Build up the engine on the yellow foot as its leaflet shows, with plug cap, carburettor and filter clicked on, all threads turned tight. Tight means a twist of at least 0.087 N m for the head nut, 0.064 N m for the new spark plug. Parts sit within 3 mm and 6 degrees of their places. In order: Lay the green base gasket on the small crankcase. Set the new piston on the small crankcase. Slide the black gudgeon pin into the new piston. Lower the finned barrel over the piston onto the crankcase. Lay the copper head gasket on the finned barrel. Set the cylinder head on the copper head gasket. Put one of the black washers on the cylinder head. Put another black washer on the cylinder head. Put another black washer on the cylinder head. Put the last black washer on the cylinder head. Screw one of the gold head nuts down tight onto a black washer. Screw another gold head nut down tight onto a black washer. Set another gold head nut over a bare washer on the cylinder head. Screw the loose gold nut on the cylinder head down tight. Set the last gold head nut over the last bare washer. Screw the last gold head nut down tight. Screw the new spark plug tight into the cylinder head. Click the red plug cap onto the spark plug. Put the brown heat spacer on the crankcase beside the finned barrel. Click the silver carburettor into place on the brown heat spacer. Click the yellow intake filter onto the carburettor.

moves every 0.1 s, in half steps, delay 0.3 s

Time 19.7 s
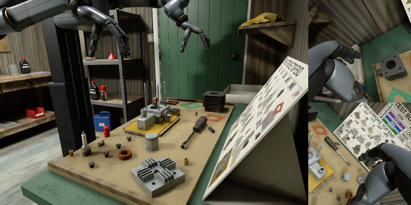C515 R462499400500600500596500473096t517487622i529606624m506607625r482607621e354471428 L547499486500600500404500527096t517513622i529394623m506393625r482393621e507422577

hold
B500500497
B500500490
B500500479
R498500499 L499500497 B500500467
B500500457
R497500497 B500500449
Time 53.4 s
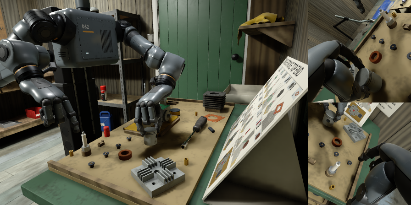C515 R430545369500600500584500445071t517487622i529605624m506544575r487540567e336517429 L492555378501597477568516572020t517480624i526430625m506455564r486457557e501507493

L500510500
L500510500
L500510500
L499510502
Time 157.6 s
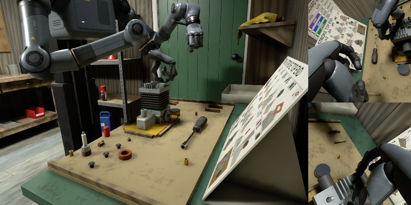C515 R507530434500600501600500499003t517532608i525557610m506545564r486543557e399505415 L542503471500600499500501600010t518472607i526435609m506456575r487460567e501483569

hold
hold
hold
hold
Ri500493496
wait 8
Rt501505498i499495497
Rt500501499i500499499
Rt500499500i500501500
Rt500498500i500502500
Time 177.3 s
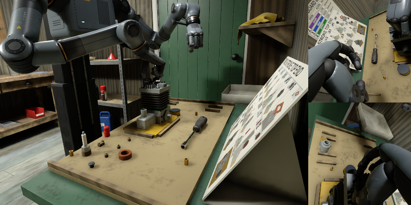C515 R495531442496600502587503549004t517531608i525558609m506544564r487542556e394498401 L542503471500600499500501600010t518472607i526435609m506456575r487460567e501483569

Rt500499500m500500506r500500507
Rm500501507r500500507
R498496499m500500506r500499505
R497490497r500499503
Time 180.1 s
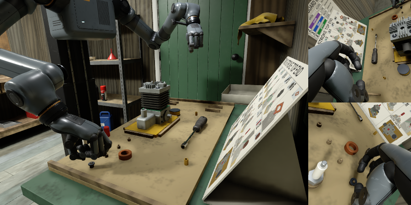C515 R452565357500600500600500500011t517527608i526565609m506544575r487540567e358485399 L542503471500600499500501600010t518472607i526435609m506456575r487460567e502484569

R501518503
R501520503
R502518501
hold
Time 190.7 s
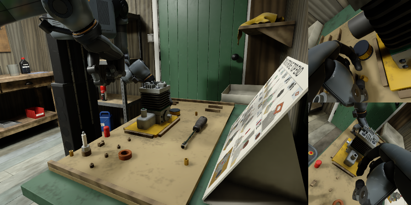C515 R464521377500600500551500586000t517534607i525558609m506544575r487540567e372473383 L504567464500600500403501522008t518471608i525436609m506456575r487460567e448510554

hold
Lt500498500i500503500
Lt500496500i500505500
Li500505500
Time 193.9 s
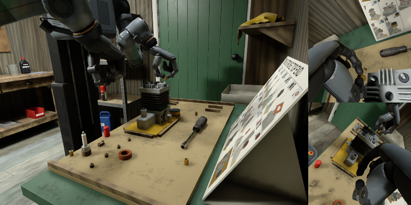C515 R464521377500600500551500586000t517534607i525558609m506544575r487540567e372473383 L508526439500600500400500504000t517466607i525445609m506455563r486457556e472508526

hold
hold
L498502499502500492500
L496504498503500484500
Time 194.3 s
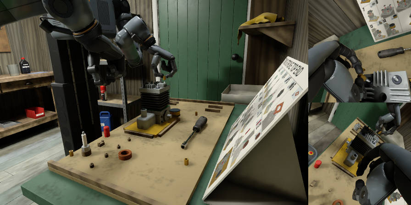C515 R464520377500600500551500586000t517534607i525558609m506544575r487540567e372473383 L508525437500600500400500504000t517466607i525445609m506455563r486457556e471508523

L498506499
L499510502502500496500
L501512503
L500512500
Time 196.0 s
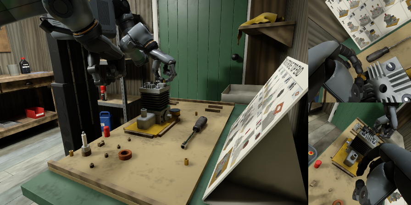C515 R464521377500600500551500586000t517534607i525558609m506544575r487540567e372473383 L508530437501600500410501543000t517466607i525445609m506455563r486457556e479507535

L500502500499618502500
L501502498499620502500
L500502500499620502500
L500500500500618500500e560438442
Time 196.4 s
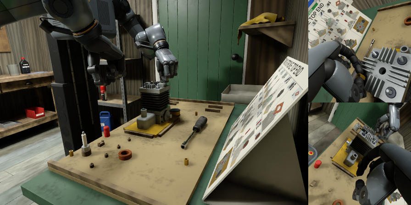C515 R464520377500600500551500586000t517534607i525558609m506544575r487540567e372473383 L508530436501600500471500596000t517466607i525445609m506455563r486457556e496497548

L498500499502618501500
L498500499501620503500
L498500499499620502500
L497500501500620500500t502495498i500506496
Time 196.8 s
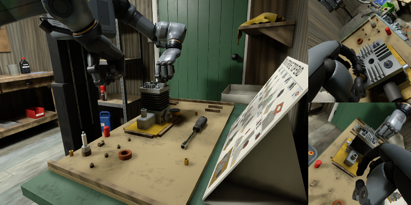C515 R464521377500600500551500586000t517534607i525558609m506544575r487540567e372473383 L507530435501600500564499577000t517465607i525444609m506455563r486457556e514479538

L497500501501622498500t501498500i500502499
L497500501502604501500t500501500i500499500
L500498500502522501500t500501500i500499500
L503498499503434499500t499502500i500498500
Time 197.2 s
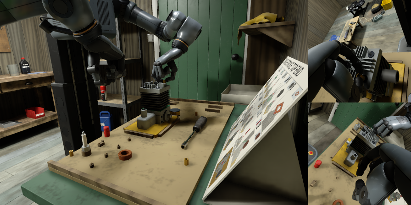C515 R464520377500600500551500586000t517534607i525558609m506544575r487540567e372473383 L506530435500600499600499499000t517465607i525444609m506455563r486457556e515472515

L505500502501388498500
L506500505500380500500t500501500
L505500504500380500500i500499500e497528613
L504500500500380500500t500499500
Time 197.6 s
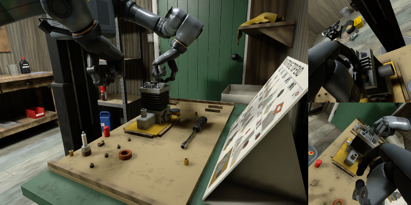C515 R464521376500600500551500586000t517534607i525558609m506544575r487540567e372473383 L506530435500600500600500491001t517467607i525443609m506455563r486457556e515472515

L503500499498380499500
L502500501498380499500e455548578
L500500504498380499500
L500500504496378498500
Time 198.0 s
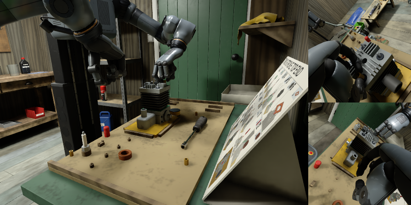C515 R464520377500600500551500586000t517534607i525558609m506544575r487540567e372473383 L508530435501600501562499579003t517467607i525441609m506455563r486457556e513480543

L501500503497380497500
L499500502499380497500t501497500m500501512r500502510
L499500502499378497500t501495500
R500500500 L499500502499378497500
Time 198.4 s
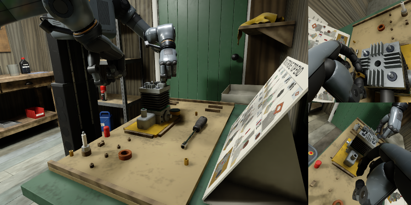C515 R464520377500600500551500586000t517534607i525558609m506544575r487540567e372473383 L508530436499600501490499599002t516467607i525441609m506455563r486457556e503491549

L497500501501380498500t501499499i500502499m500500502
L496500500501396498500t501497498i499505498m500500498r500500499
L499500497501476498500t502494497i500507497m500500497r500500497e491502476
L502500496501564498500m500500497
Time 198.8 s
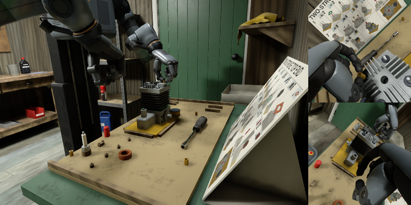C515 R464520377500600500551500586000t517534607i525558609m506544575r487540567e372473383 L508530437499600499416500555000t517465608i525441609m506456575r487459566e484504539

L504500500501610498500t502493497i500506497m500500497r500500497
L504498500500620500500m500500497r500500497e577458581
L503500497500620500500m500500497
L502500496500620500500m500500497r500500497
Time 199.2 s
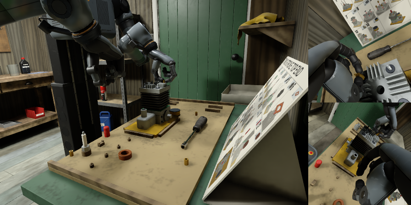C515 R464521376500600500551500586000t517534607i525558609m506544575r487540567e372473383 L507530437500600500407500538000t516464607i525443608m506456572r487459564e481506535

L500500496499620502500m500500497
L500500496499620502500m500500497r500499497
L499500497499618502500
L497500497501618503500m500500497r500499498e555440437
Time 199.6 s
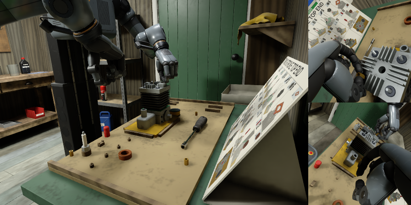C515 R464520377500600500551500586000t517534607i525558609m506544575r487540567e372473383 L508530436501600501471500596000t517464607i525443609m506456568r487459560e498495549

L497500497501620503500
L495500498499622502500
L495498498499622502500
L494498499502622501500t501495498i500505497m500499500r500499500
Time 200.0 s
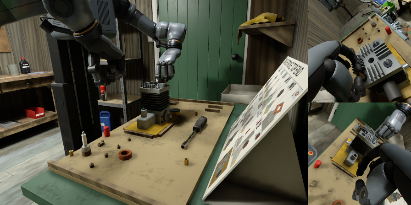C515 R464520377500600500551500586000t517534607i525558609m506544575r487540567e372473383 L507530436501600500555499584000t517464607i525443608m506456565r487458557e514479543

L493498501502620501500t500498499i500502499r500499500
L493498501500604500500t500501500i500499500m500501500r500501500
L497498501501522498500t500501500i500498500m500501500r500501500
L500498500503434499500t500501500i500498500
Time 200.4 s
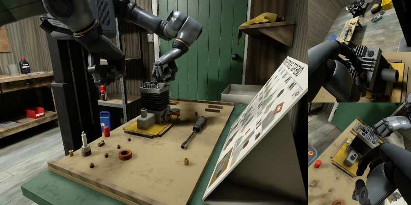C515 R464521377500600500551500586000t517534607i525558609m506544575r487540567e372473383 L507530435500600499600500499000t517464607i525443608m506456563r486457557e516471515

L505498502502390501500e516526595
L506498505500380500500
L505500504500380500500t501500499
L502500501498380499500
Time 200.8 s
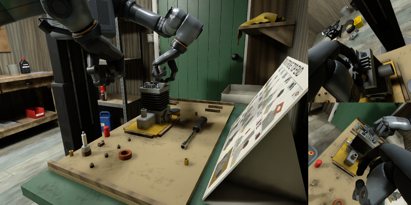C515 R464521376500600500551500586000t517534607i525558609m506544575r487540567e372473383 L506530435500600500600500502001t516466607i525441608m506456564r487458557e517472521

L501500498498382499500
L502500501498384499500e461542575
L501500503498386499500
L500498504498386499500
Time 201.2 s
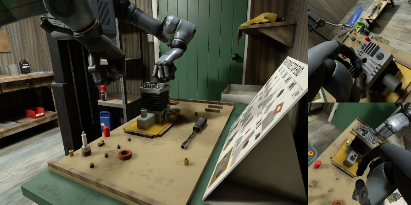C515 R464520377500600500551500586000t517534607i525558609m506544575r487540567e372473383 L508530436501600501562499579001t517466607i525440608m506456564r487458557e515478543

L499500502498384499500e416584501
L499500502499382497500t500499501i500499500m500500508r500501507
L499500502499378497500t500496501m500500511r500502510
L499500502499378497500r500501508
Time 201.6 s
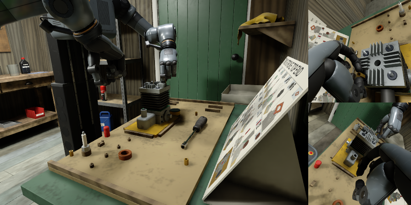C515 R464520377500600500551500586000t517534607i525558609m506544575r487540567e372473383 L508530436499600501493499600001t517466606i525440608m506456564r487458557e506487550

L497500501502378496500t500501500e428542408
L496500500502386496500t501498498i500503499m500499500r500499500
L497500497502458496500t502495497i500506497m500500497r500500497
L502500496501552498500t502493497i500507497
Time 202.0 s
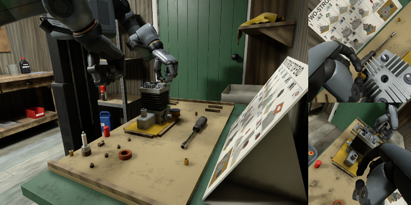C515 R464520377500600500551500586000t517534607i525558609m506544575r487540567e372473383 L508530437499600499413499549000t517464608i525439609m506457574r487460566e484505536

L504500500500604500500i500504498m500500497r500500497e566470585
L506500501500614500500t502493498i500504499m500500497r500500497
L504500500500580500500m500500497r500500497
L503498499500534500500i500505498m500500497r500500497
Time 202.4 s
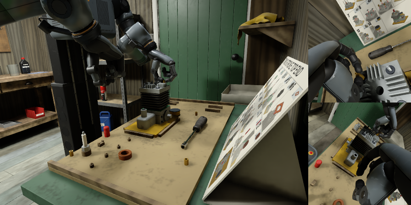C515 R464521376500600500551500586000t517534607i525558609m506544575r487540567e372473383 L507530436500600500406500534000t517464607i525443607m506456572r487460564e483505534

L501500498500508500500t500493497i499506497m500500497r500500497
L501500498
L503500499500502500500m500500497r500499498
L503500497500540500500t501494497
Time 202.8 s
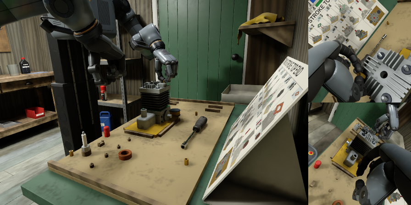C515 R464521377500600500551500586000t517534607i525558609m506544575r487540567e372473383 L508530437500600500440500580000t518463607i525442608m506456568r487460560e493499546

L502502496500588500500t501495498i500504498m500499498r500499499
L502502495500614500500i499505498r500499499
L502500495501618503500t502494497i500506497r500499499
L500500496501616503500t502493497r500499499
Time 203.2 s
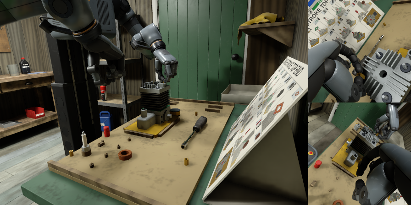C515 R464520377500600500551500586000t517534607i525558609m506544575r487540567e372473383 L507530436501600500457500590000t517463607i525442608m506456564r487459557e499494549

L500500496499616502500e555436446
L497500497499616502500
L495500496501618503500
L495500498502620501500
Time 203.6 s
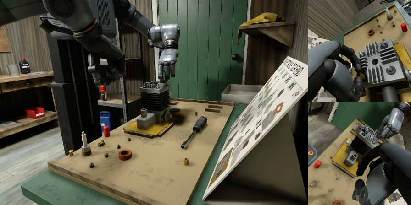C515 R464520377500600500551500586000t517534607i525558609m506544575r487540567e372473383 L507530436501600500531499595000t517463607i525442608m506455564r486458556e513480547

L495498498500622500500t501494498
L494498499500622500500t501497499i500503499
L493498501502618501500t500501500i500500499
L496498500502550501500t500501500i500499500
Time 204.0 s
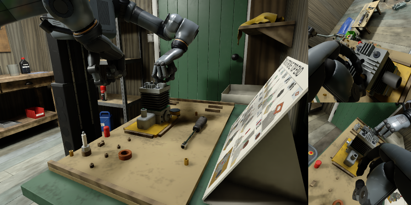C515 R464520377500600500551500586000t517534607i525558609m506544575r487540567e372473383 L507530435501600499596499528000t517463607i525442608m506455564r486457556e518471522

L498498499502456501500t500501500i500498500
L503500503500398500500e518522590
L506500505500382500500
L505500504500380500500
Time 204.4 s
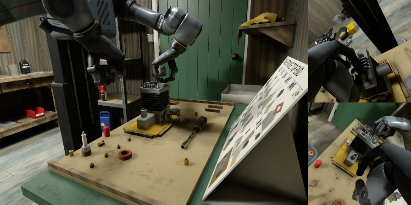C515 R464521376500600500551500586000t517534607i525558609m506544575r487540567e372473383 L506530435500600499596500470000t517465607i525442608m506455564r486457556e516468510

L502500501500382500500i500501500
L502500501500384500500
L501498503497388501500
L500500504496390500500e456552561
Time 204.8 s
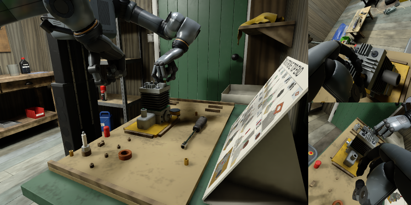C515 R464520377500600500551500586000t517534607i525558609m506544575r487540567e372473383 L507530435501600500587499549001t517465607i525440608m506455564r486457556e518473531

L498500504498388499500
L499500502499386497500
L499500502499382497500
L499500502499380497500t500496500i500499500m500501511r500502511
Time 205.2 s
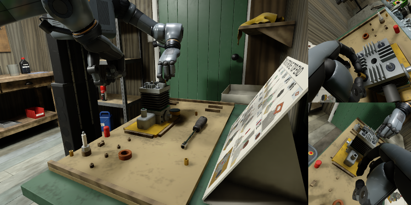C515 R464521377500600500551500586000t517534607i525558609m506544575r487540567e372473383 L508530436499600501512499599001t517465607i525441608m506455564r486457556e510484550

L499500502499378497500
L497502503501378498500t501500500i500501500r500501508
L496502500501378498500t502497498i500504499m500500501r500500501e428538399
L496500498502424496500t502494497i499507497m500500497r500500497
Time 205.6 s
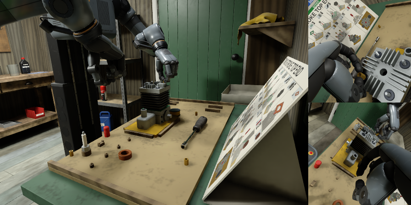C515 R464520377500600500551500586000t517534607i525558609m506544575r487540567e372473383 L508530437499600500441499581000t517465607i525441608m506456566r487458559e497496546

L500500496503516497500
L503500497503590499500t502493497i500506497m500500497r500500497
L505500498500616500500m500500497r500500497e572458588
L503500497500622500500m500500497
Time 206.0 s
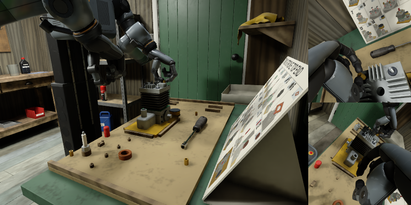C515 R464521376500600500551500586000t517534607i525558609m506544575r487540567e372473383 L507530437500600499402500519000t516464607i525443608m506456572r487459564e485504532

L502500496500620500500m500500497r500500497
L500500496500620500500m500500497
L500500496499618502500m500500497r500499497
L500500496499614502500
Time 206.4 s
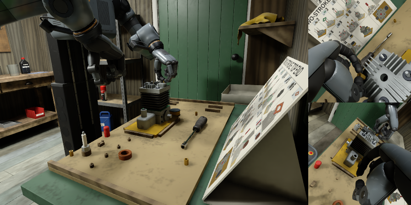C515 R464520377500600500551500586000t517534607i525558609m506544575r487540567e372473383 L508530436500600500448500586000t517464607i525443608m506456569r487459561e500494548

L499500497499610502500m500499498r500499498
L499500497499610502500
L497500497500616500500
L495500498500620500500
